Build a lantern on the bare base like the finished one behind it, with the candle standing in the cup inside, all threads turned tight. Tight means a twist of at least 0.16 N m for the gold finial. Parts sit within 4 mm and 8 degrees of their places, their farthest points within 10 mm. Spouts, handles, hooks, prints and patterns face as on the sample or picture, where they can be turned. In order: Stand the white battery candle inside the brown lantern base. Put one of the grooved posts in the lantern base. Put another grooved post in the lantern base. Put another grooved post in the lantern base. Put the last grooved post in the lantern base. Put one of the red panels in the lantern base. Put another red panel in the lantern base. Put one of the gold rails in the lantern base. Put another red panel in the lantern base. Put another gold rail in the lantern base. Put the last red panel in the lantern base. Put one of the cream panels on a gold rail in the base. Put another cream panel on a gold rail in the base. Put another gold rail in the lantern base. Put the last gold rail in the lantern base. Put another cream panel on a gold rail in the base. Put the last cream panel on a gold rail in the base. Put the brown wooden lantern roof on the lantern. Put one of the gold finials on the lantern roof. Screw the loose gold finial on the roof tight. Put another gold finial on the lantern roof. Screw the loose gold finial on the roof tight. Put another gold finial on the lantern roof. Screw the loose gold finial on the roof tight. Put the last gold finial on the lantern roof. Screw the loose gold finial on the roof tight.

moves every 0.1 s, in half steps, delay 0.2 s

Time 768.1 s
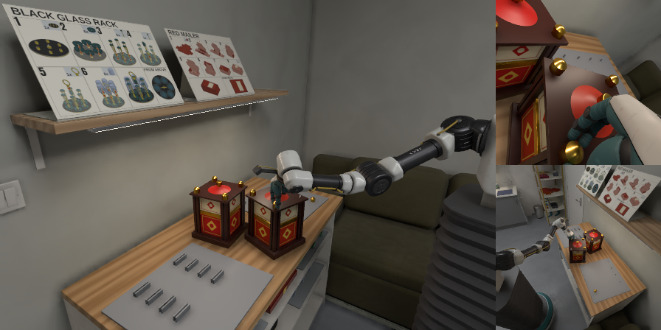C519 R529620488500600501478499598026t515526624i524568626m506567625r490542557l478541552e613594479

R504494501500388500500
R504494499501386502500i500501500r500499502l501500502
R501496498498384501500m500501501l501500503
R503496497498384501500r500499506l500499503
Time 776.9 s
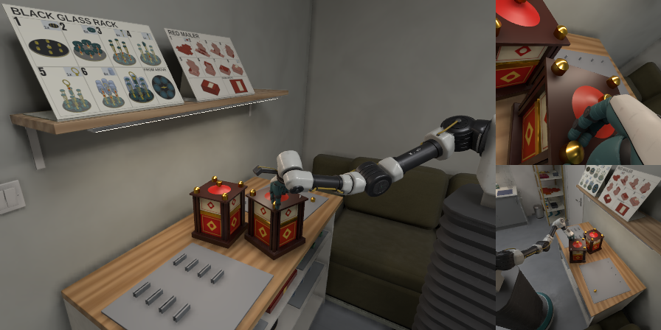C519 R529620488500600500477500597027t516525625i524568626m507568625r490541559l478540553e612593478

R504496501500390500500t499499500r500500502l500500503
R502494499500386500500r500500502l500500502
R504494499498384501500r500500502
R503494497498384501500r500500502
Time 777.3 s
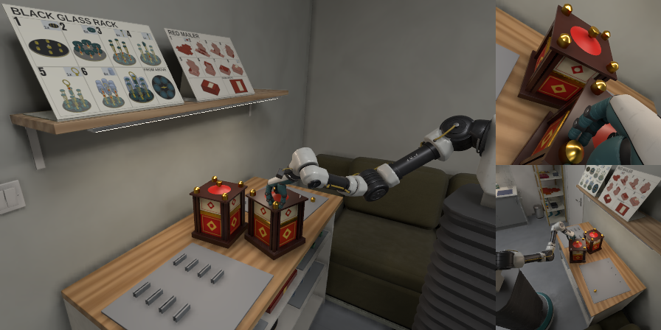C519 R529621489500600501419500558029t515525625i524569626m507569625r490540564l478540557e620603499

R503494497498386501500l500500501
R501494498498386501500
R502494499498394501500
R502494499496404501500l501499501
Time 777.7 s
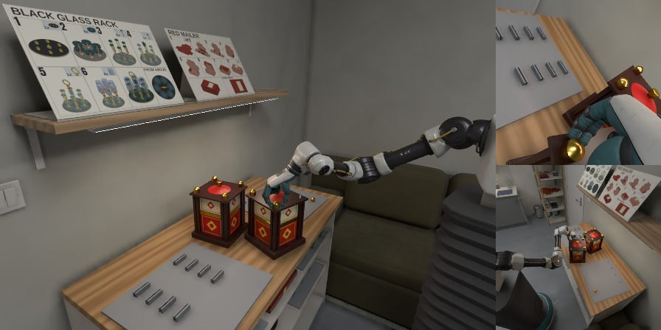C519 R529621488500600501401500483029t515525625i524569626m507569625r490540566l478540559e624594525

R500494500496412499500t500504500i500496500m500497501
R498494501498416499500t500506500i500494500m500500501
R500494500500416500500i500494500m500501500
R501496498498430501500t500505500i500499500
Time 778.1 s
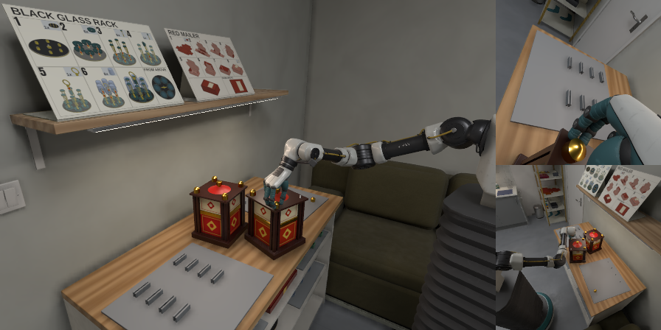C519 R529620489500600500431500428024t515528625i524566626m506568626r490540566l479539560e620586528

R504496499498448501500t500501499i499497499m500498499
R506496498500480500500t501506498i499495498m500495499r500500499l500500499
R504496501501508502500t501509497i499493498m500494498r500500497l500500497
R505494503502542501500t500507498i500496499m500497499l501500497
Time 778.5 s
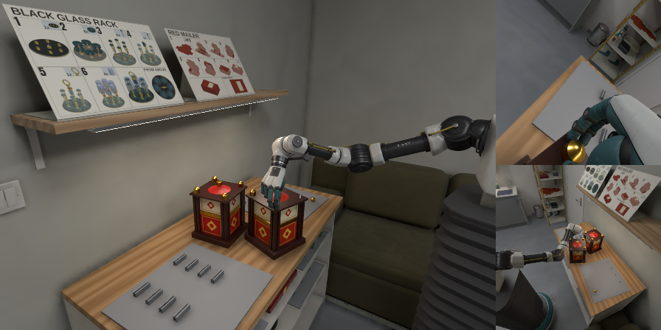C519 R529620488500600499460499408021t515529624i524564626m507567625r490540566l479539560e614584518

R505494503502566499500r500500497
R504494499500580500500t501507499i499494499m500498500r500500497l501501497
R504494499499586502500t502508498m499496499
R504496499501588502500r500500497l500500498
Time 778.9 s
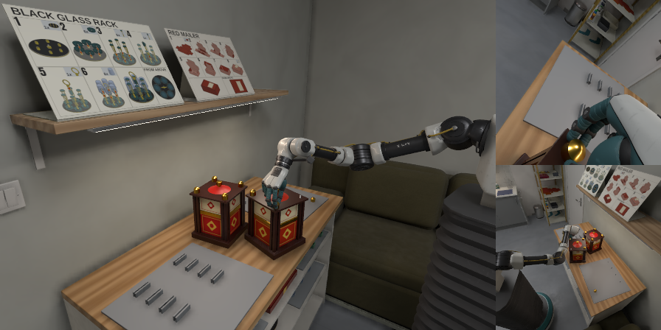C519 R529620488501600500429501430019t514531624i525564626m507566625r490540562l479539556e621586528

R502496499500596500500t503509498i498493498r500501497l500500498
R502496499500604500500t502508498l500500498
R502496499501612502500r500501498l500501498
R502496499501616502500r500501498
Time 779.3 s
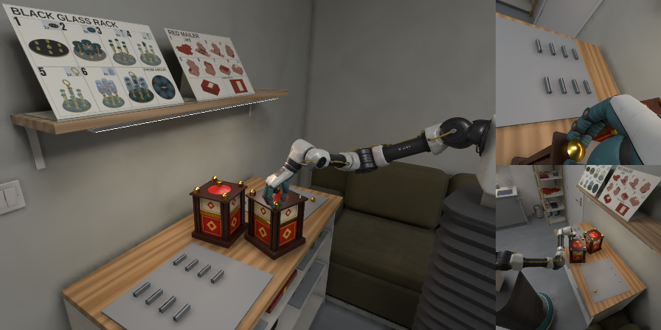C519 R529620488500600499401500486018t515531624i524564626m506565625r490541558l479540553e624594525

R502496501502616499500t501509497l500501499
R502496501502616499500t502511497i499492498r499501499l500501499
R502496501502614499500t502513497m500497499r499501499
R502494501504612499500t503512497i499493498l500501499
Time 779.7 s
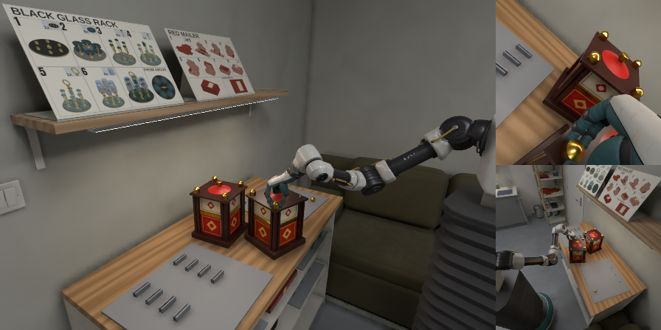C519 R529621488500600499421501561018t514530624i524563626m506564624r490542557l478541551e620603498

R503494503504602499500t505514496r500501499
R503496503504590501500i498493498m500497499
R505494505502574501500t504507498i499496499m500498499
R505494505502554499500t501500500i500501500m500499500
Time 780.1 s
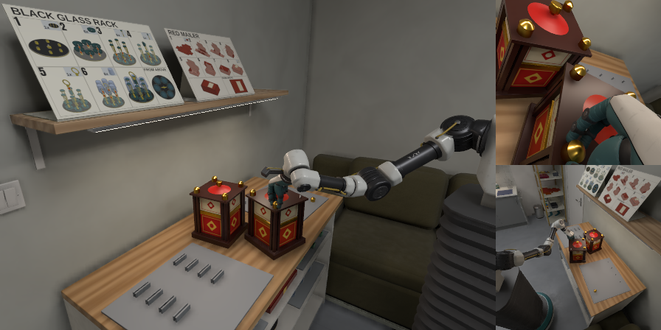C519 R528621488500600500479500598017t511531624i525562625m506564624r490543556l478542551e612592477

R507494504500534500500t501498500i500503500m500502500r500499500
Rt501497500i500504500m500505500
Rt501497500i500504500m500504500
R504498501500500500500i500503500m500501500
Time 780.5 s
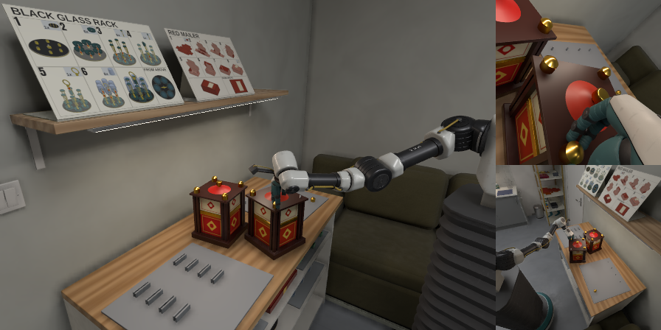C519 R529620488500600501506499600023t511527624i525565625m506566624r490542556l478542551e608582471

Rt501499500
R504496499
R501496498500490500500
R501496498500476500500t502500500i499501500m500501501r500499504l500499501
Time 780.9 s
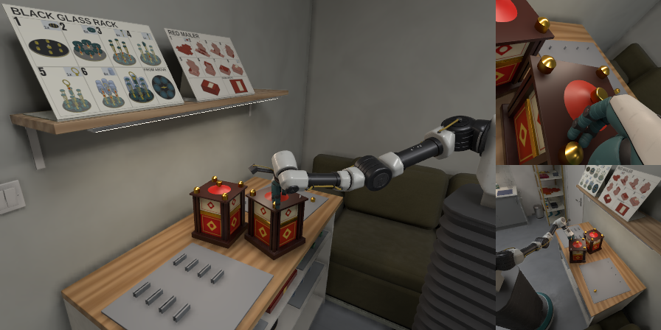C519 R529620488500600501506499600027t512525624i525568626m506567624r490542556l478542551e608582471

R504496499500456500500r500499503l501498505
R504496499500438500500t502500500m500502501r500499507l500498504
R504496501500420500500l501499506
R504496501498406501500r500500503
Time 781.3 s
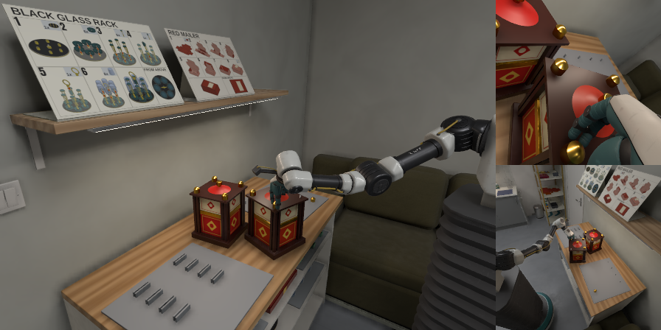C519 R528620488500600501479499598028t514525624i524569626m506568625r490541560l478540554e612592477

R504494501498394501500t501500500r500500502l501500504
R504494499500388500500r500500502l500500502
R504494499501390502500t501504500i500494500m501495500r500500503
R503496497498398501500
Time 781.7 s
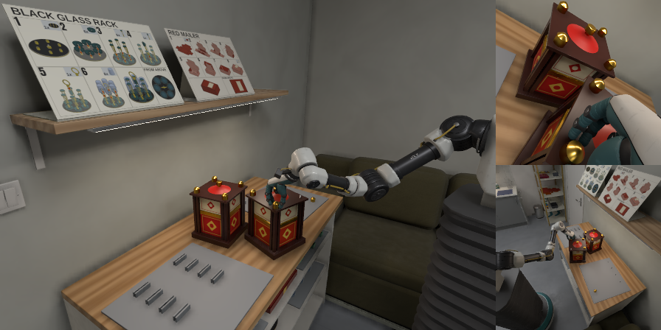C519 R529620488500600501421500562028t515525624i524569626m506569625r490540564l479539559e619603497

R503494497498416501500t500504500i500494500m500495500r500500501
R501494498498440501500t500504500i500499500m500495500
R501494498498466501500t501508498i499494498m500495498r500500499l500500499
Rt502519494i498488496m500491496r500500497l500500498
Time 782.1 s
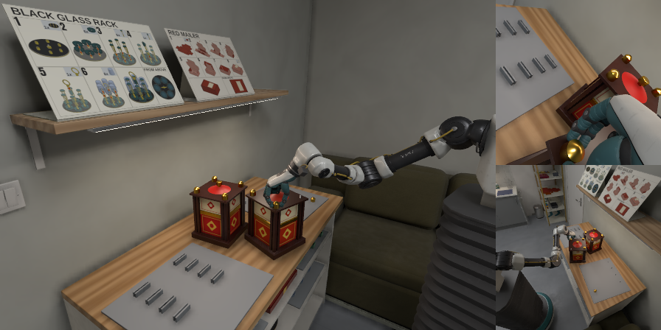C519 R529620488499600501400499507020t515529624i524565626m506564626r490540566l479539559e623599518

R503496497498510501500t502522492i498486495m499490495l501500497
R503494497498534501500t502522492r500500497
R501494498500560500500t502524491i497485495m499489495r500500497l501501498
R502494499500584500500t504527489i497484494m500487494r500500497l500500498
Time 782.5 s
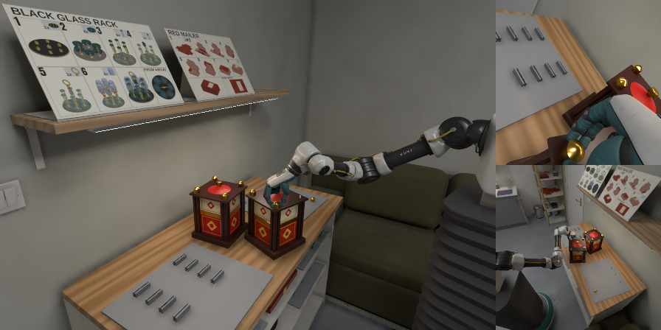C519 R529621488499600500401499510016t514531624i524563625m506562625r490540563l479539557e623599518

R502494499500600500500t506527489r500500497l500500498
R502494501502604499500t509526489i497487495r500500497l500500498
R504494501502596499500t511525490i497488496l500501498
R504494501502582499500t513524491i497489496r500501497l500501498
